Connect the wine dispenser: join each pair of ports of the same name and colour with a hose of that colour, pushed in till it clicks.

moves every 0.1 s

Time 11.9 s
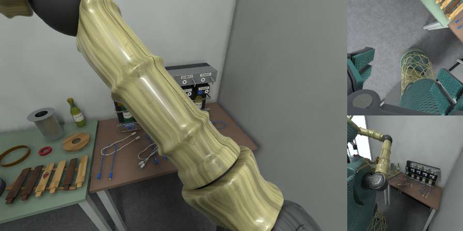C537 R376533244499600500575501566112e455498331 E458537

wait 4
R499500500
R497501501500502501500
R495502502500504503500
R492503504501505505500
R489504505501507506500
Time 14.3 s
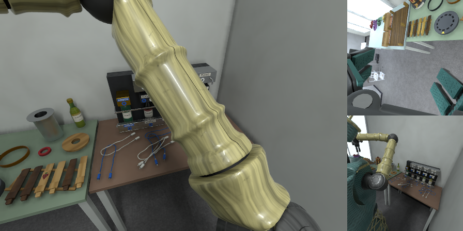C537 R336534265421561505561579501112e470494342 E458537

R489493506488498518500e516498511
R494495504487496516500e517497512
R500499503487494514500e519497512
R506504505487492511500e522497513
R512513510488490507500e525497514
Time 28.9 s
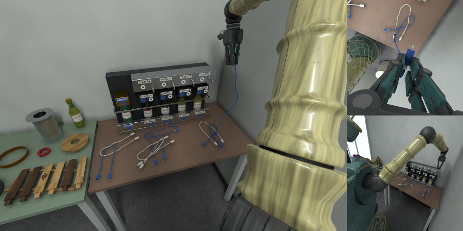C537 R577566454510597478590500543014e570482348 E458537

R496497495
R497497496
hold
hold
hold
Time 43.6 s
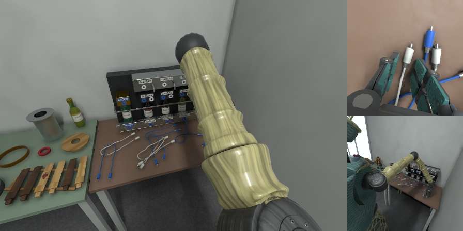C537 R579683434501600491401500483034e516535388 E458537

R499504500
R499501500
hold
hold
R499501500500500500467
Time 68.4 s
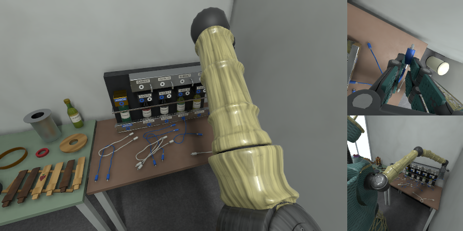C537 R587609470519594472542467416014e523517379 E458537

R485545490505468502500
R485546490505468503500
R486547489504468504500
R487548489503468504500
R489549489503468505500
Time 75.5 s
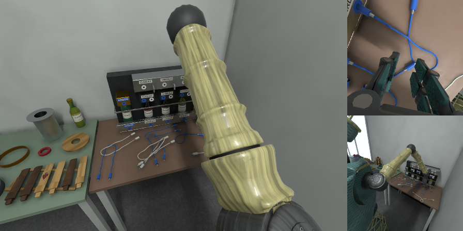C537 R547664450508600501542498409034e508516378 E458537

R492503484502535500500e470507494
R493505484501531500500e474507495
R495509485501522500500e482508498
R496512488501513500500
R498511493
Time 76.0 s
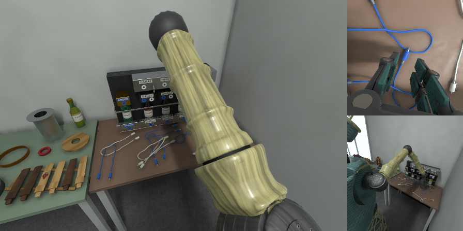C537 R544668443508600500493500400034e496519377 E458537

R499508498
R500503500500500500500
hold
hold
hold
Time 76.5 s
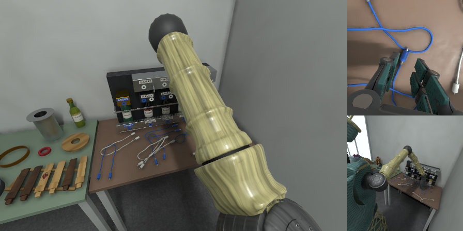C537 R544670442508600500492500400034e496521377 E458537

hold
hold
R500500499
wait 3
R497502501500501500500
R493506502500502500500
R492512504500504500500
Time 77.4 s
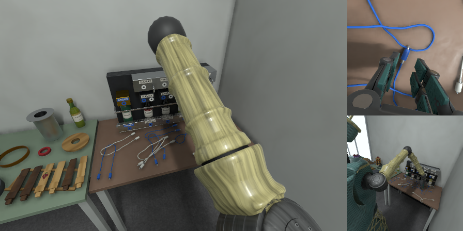C537 R542672443508600499490500400034e495522378 E458537

R492517504500506500500
R495519502500505500500
R498518501
R499515500
R500511499
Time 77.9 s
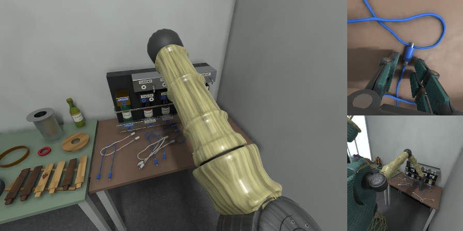C537 R540682444508600499485500401034e493531381 E458537

R500506499
R500503499
hold
hold
R500501500500500500467
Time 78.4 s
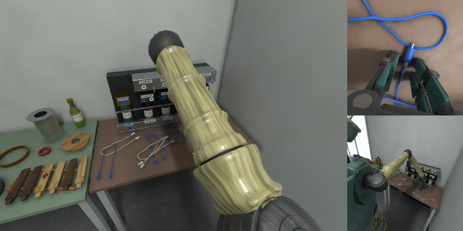C537 R540683444508600499485500401034e494532382 E458537

hold
hold
hold
hold
hold
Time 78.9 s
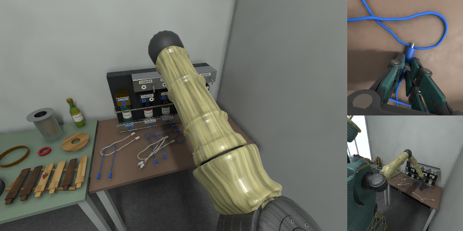C537 R541683444508600499485500401014e494532382 E458537

R499495500
R500485500
R501470497500497500500
R503457494500490500500
R507452491500480499500
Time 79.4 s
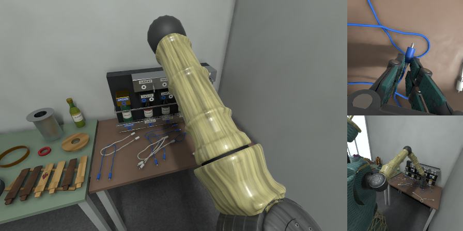C537 R541669442508600500496501400014e495522377 E458537

R512456487499470499500
R514460487499465499500
R515461491499463499500
R513462497499462499500
R511463503499462500500
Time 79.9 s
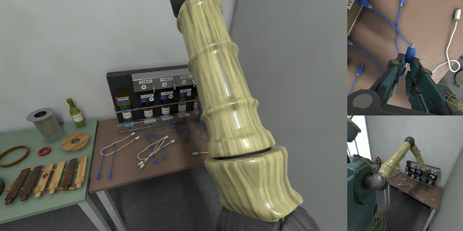C537 R548647438508600505560500420014e511497367 E458537

R510464508500463500500
R510465513500462499500
R509468517500462499500
R506471522500463500500
R504475527500463500500e539496497
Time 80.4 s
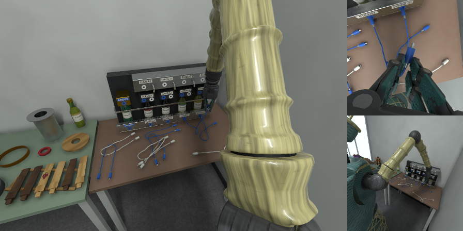C537 R553630448502600509598500479014e534486360 E458537

R502480532500463500500
R498486538501467500500
R495492543501474500500
R493498539501484500500
R491502531501493500500
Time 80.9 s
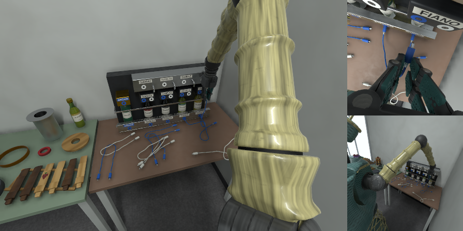C537 R551625468497599510596500527014e549493366 E458537

R492503520
R495502510
R497500504
hold
hold
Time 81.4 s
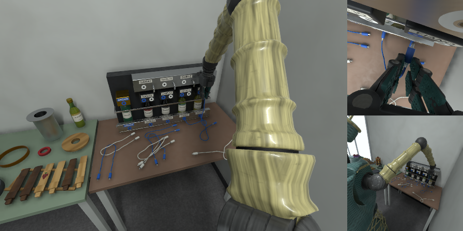C537 R550626473497599510596500527014e548497370 E458537

hold
R498499504
R496498508
R496499508
R497500507
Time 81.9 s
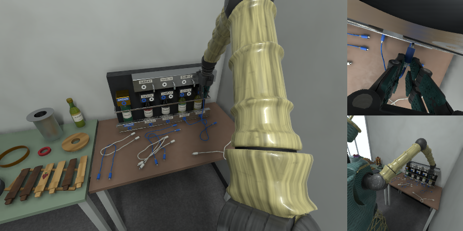C537 R549626476497599510596500527014e547499371 E458537

R497499508
R496498511502500501500
R495498516
R496499517
R497499513504500500500
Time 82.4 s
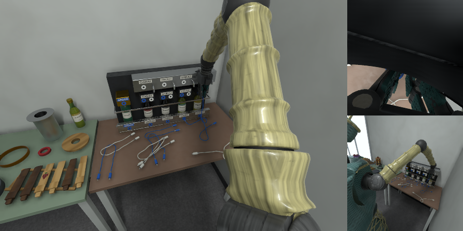C537 R548626480497600508596501527014e547503375 E458537

R496500513
R496500512
hold
R496500510503500501500
R498499504502500501500
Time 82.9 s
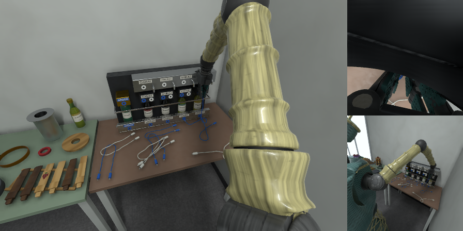C537 R548626480497600509596500527014e546502375 E458537

R500499498501500500500
R500499497
R500499497
R499499497
hold
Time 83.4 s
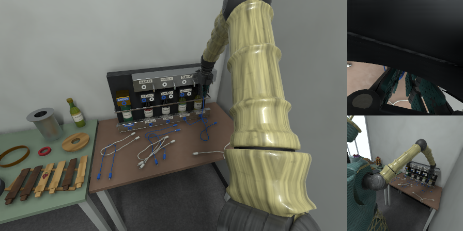C537 R548626478498599510596500527014e546501372 E458537

R499499497500500500510
hold
hold
hold
R500499498
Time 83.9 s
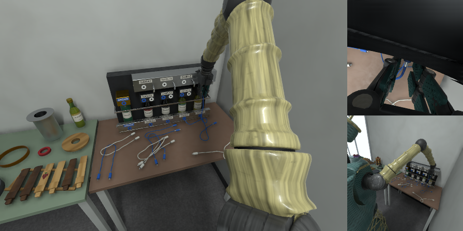C537 R548626478498599510596500527024e546501372 E458537

R503492493
R507484485
R517480475
R527483466500501500510
R534490463499505500500
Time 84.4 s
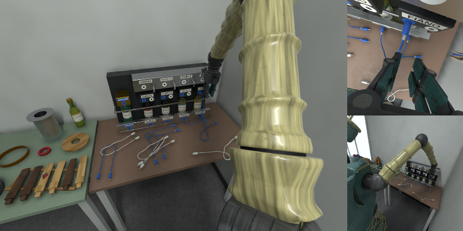C537 R557618466497599511597500526032e552491365 E458537

R537499465499510500500
R536512474499519500500
R534523483499528501500
R529532494499532500500
R524538502500533500500
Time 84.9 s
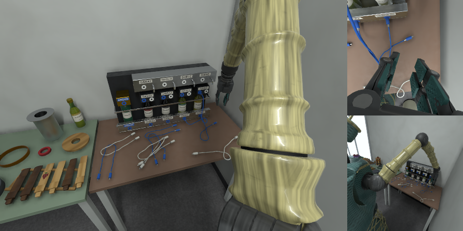C537 R575629457501600510598501480034e553490363 E458537

R516543509500533500500
R510545512500532500500
R503547515500532500500
R497547518501532501500
R493546518501527501500
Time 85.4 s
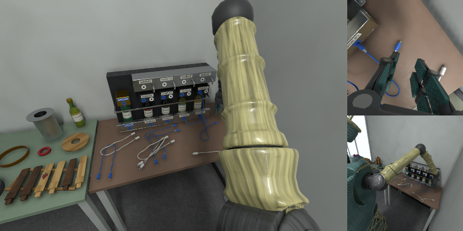C537 R579655465505600507569502427034e542511379 E458537

R492543516501521500500
R491534513501513500500
R492525509501506500500
R495514505
R497506502
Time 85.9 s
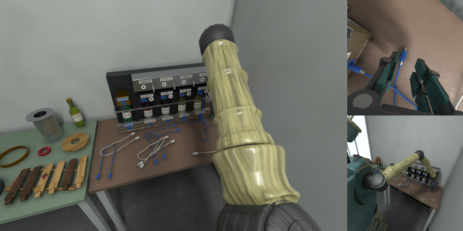C537 R576670470507600506555502417034e535528388 E458537

R498501500
hold
hold
hold
R497503499
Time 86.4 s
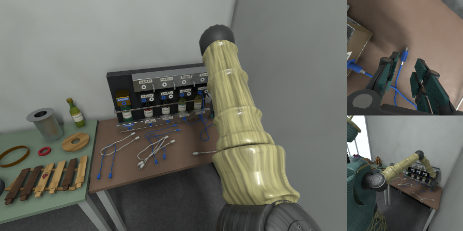C537 R575670470506600507555502417034e536529388 E458537

R493507499
R491511498500501500500
R492515498499502500500
R495518498
R497518499
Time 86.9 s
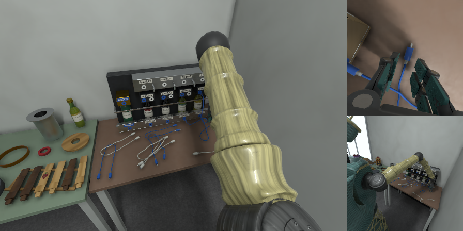C537 R572679470506600505554501416034e533534390 E458537

R499515499499500500500
R500510499
R500506499
R499502499
hold
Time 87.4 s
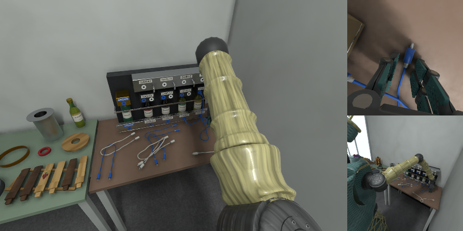C537 R572683470506600505554500416034e534538392 E458537

hold
R499501499500500499490
R499501499500500499490
R499501499500500500490
R500501499500500500475
hold
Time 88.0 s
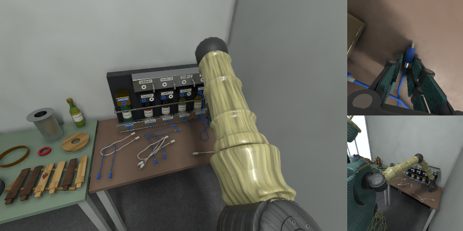C537 R572683470507600505554500416014e533538392 E458537

hold
R500499499
R501490497
R502481493
R507476478500499500500
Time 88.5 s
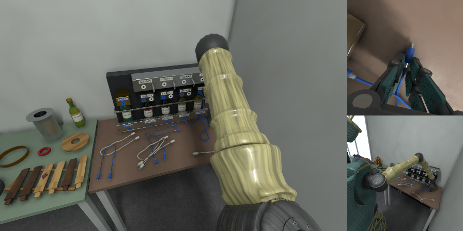C537 R572679468507600505554500416014e533534390 E458537

R513478461500497500500
R516483451500495500500
R517488447499492499500
R512488447499489499500
R505484449499486500500
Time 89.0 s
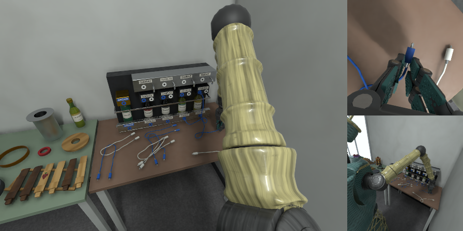C537 R579671443507600506564501423014e544513381 E458537

R496478454499485500500
R486473459499484500500
R477468466499484499500
R471466472500484499500
R468465478500484499500
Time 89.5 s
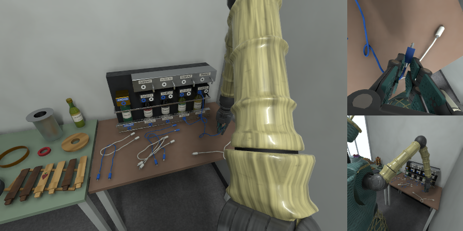C537 R570656422505600508584500446014e545492365 E458537

R467465482499484500500
R467467487499484500500
R467468492500484500500
R464468497500484500500
R463468501499484500500
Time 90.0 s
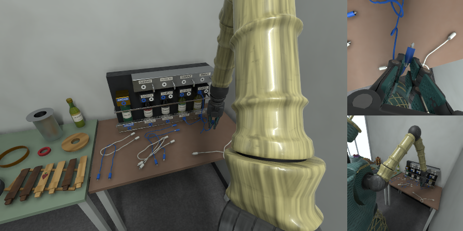C537 R553638417503599510596500473014e537477351 E458537

R463470508500484500500
R464474515500484501500
R464477522500484501500
R466479527500484500500
R470486533500484500500
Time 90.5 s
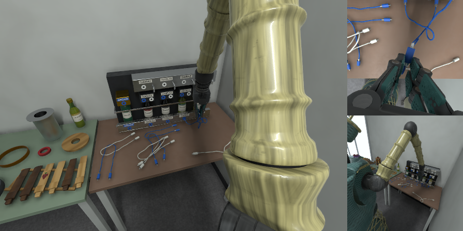C537 R533624426500599510600500504014e532472345 E458537

R475494540500485501500
R481502547500487501500
R485507551501490501500
R486506549501493501500
R487505544501496500500
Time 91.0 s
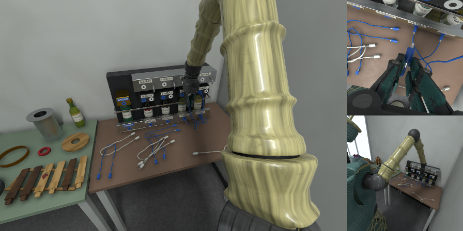C537 R523624451497600509597500526014e533484358 E458537

R490504535
R492503526
R495501516
R498500508
hold
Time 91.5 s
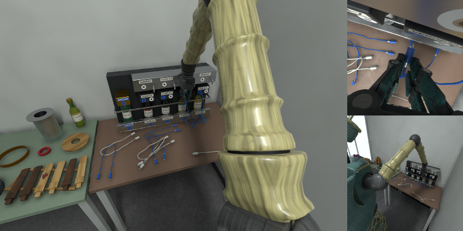C537 R519626464497599510596500527014e531492366 E458537

hold
hold
hold
R498499504
R496498508
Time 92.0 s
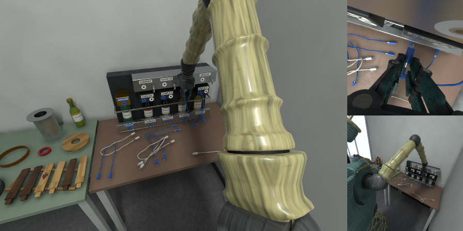C537 R519626466497599510596500527014e530493366 E458537

R496499508
R496500507
R497499508501500501500
R496497512502499501500
R496498515503500500500
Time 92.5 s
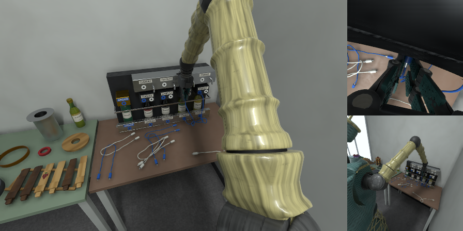C537 R517626470497599510596501527014e530496369 E458537

R495498515
R496498513504500501500
hold
R496499513
hold
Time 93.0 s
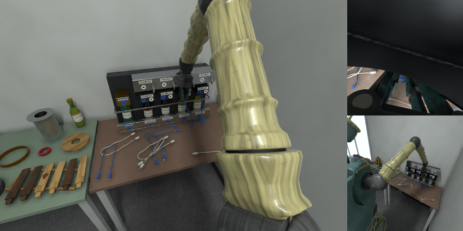C537 R517626471497599510596501527014e529497371 E458537

R496499510
R499499503502500500500
R501499497500500500500
R501499496
hold
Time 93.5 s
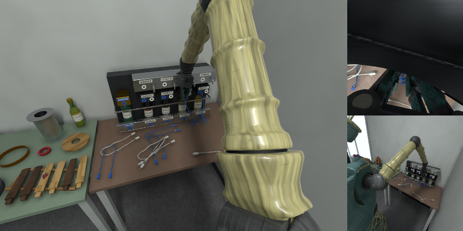C537 R517626470497599511596500527014e530495368 E458537

R500499496
hold
R500499496499499499510
hold
R500499497499500500500
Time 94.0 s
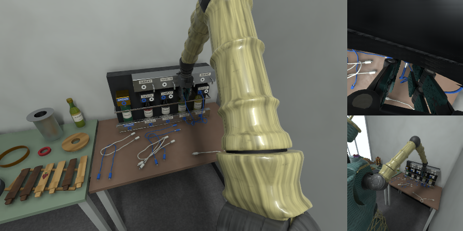C537 R518626470497599511596500527024e530495369 E458537

hold
R500499499
R501492493
R501484483
R500481469
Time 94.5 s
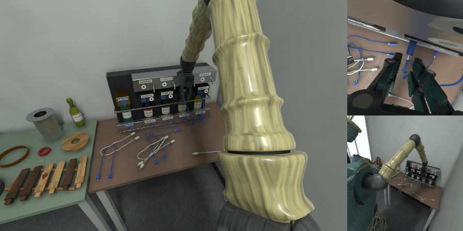C537 R518622464497599510596500527024e530492365 E458537

R498483458500501500510
R494490450500504500500
R489498448500509500500
R480510453499518499500
R471522461499526499500
